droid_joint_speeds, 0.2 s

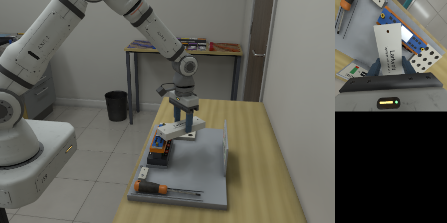R joints -31 36 101 0 43 -11, 527 277 946, 0 -1 -100, -67 75 0, 57. Torso joints 548. Base. Camera 613 -664 1440, -13 90 -42, 99 15 0

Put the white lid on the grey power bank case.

[-0.02, -0.06, 0.08, 0.01, -0.02, 0.75, 0.53, 0.000, 0.000, 0.000, 0.00]
